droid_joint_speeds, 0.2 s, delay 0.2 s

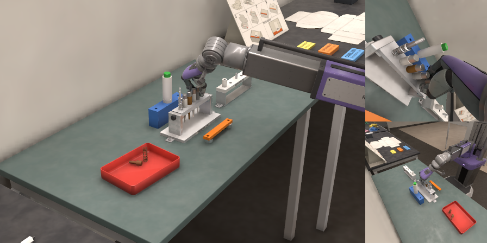R joints -23 99 186 -30 -70 11, 771 199 114, 2 -41 -91, 99 11 -2, 10, tips 15 34 122, 24 59 122, 6 58 123, -8 29 64, -17 31 56. Torso joints 459. Base. Camera -222 1408 824, 58 -67 -47, -75 -66 0

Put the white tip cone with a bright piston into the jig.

[0.00, 0.00, 0.000, 0.00, 0.00, 0.00, 0.85, -0.001, -0.007, 0.001, 0.001, 0.006, 0.001, 0.000, 0.000, 0.000, 0.000, 0.000, 0.000, 0.005, 0.000, 0.004, 0.000, 0.000, 0.000, 0.00]
